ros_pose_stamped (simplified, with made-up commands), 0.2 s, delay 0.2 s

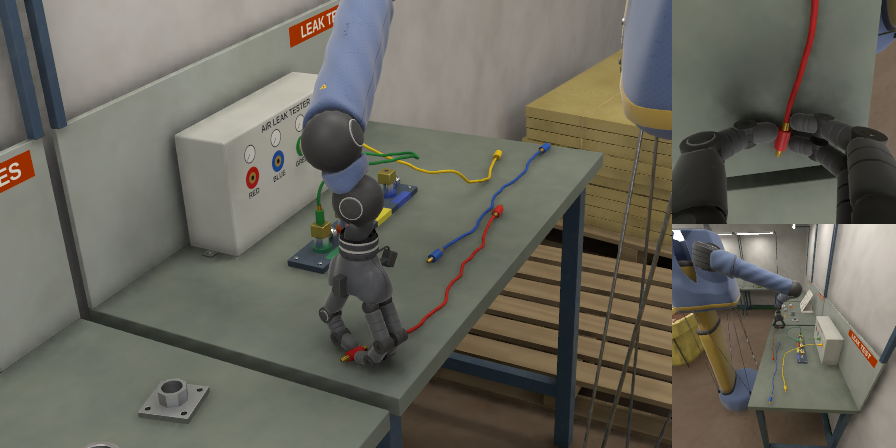R 540 166 2, 3 5 -100, -89 45 0, 12, tips 0 -19 159, 15 16 159, -15 16 160. Base. Camera 141 1365 852, 30 -85 -44, -95 -30 -7
pose: {position: {x: 0.5401, y: 0.1663, z: 0.0024}, orientation: {x: -0.524, y: 0.851, z: 0.016, w: 0.026}}
gripper: {position: 0.0120}
thumb: {thumb_x: 0.0000, thumb_y: -0.0187, thumb_z: 0.1587}
index: {index_x: 0.0152, index_y: 0.0160, index_z: 0.1594}
middle: {middle_x: -0.0152, middle_y: 0.0157, middle_z: 0.1603}
base: {forward: 0.0000, left: 0.0000, turn_left: 0.000}

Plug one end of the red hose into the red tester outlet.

pose: {position: {x: 0.5406, y: 0.1656, z: 0.0008}, orientation: {x: -0.524, y: 0.851, z: 0.016, w: 0.027}}
gripper: {position: 0.0000}
thumb: {thumb_x: 0.0000, thumb_y: -0.0098, thumb_z: 0.1538}
index: {index_x: 0.0152, index_y: 0.0086, index_z: 0.1567}
middle: {middle_x: -0.0152, middle_y: 0.0072, middle_z: 0.1566}
